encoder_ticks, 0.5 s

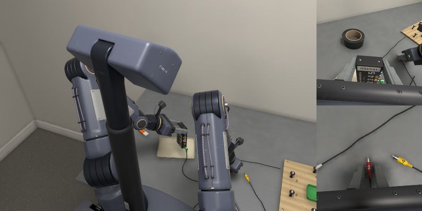R joints -42 67 -36 108 -56 0 93, 504 -99 18, 40 -9 -91, -21 -98 1, 22. L joints 28 30 17 130 -47 -27 -4, 482 146 175, 68 -51 -52, -55 -83 10, 55. Torso joints 559. Base. Camera -306 -289 1030, 64 45 -63, 54 -84 -5
1569,2805,1638,3273,1414,2048,3100,22,2364,2393,2246,3532,1511,1737,2005,55,559,0,0,2048

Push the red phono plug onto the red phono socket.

1580,2806,1646,3266,1411,2051,3095,0,2365,2393,2247,3532,1511,1736,2006,45,559,0,0,2048
